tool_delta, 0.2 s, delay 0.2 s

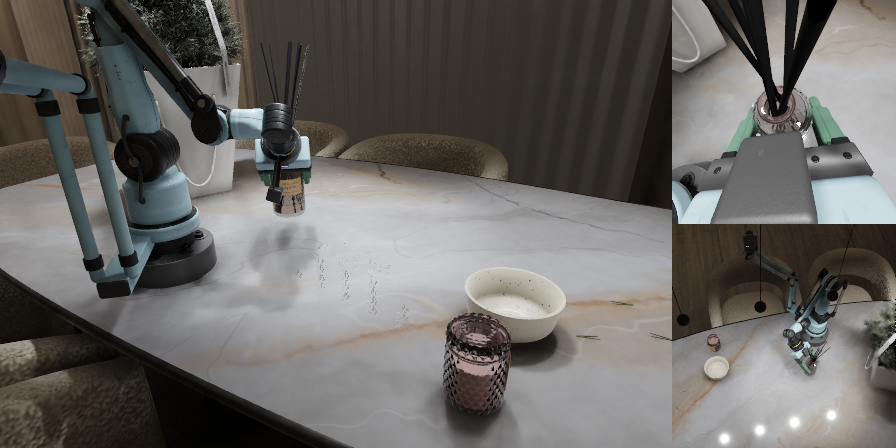R -110 265 849, -7 64 76, 100 0 9, 69. Camera 1141, -2 40 92, 100 4 0

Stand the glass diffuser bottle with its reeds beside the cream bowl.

R481555469483500514481
